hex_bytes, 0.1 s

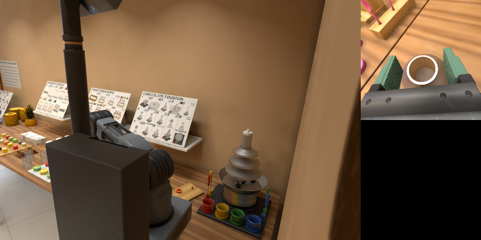R -370 666 1050, -1 34 94, 100 0 1, 72. Base. Camera 727, 1 28 96, 100 -4 0

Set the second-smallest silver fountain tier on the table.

8348007D88008008003B4800800800
